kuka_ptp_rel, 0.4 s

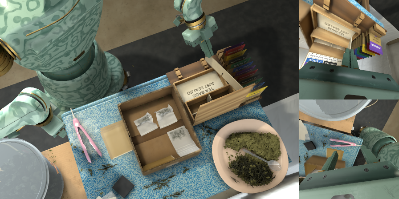R joints 120 64 -78 135 -114 129 -67, 393 -252 214, -6 0 -100, -100 -8 6, 72. L joints 97 73 -76 131 82 -85 -101, 562 299 151, 61 -4 -79, 10 99 3, 1. Torso joints 140. Base. Camera 795 -219 1147, -25 23 -94, 72 69 -2

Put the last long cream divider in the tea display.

R: PTP_REL {A1 0.08, A2 0.09, A3 0.07, A4 0.09, A5 0.07, A6 0.05, A7 -0.01}
L: PTP_REL {A1 8.86, A2 -23.09, A3 -9.49, A4 -3.00, A5 13.25, A6 -35.36, A7 55.94}
L: GRIP(0.3)
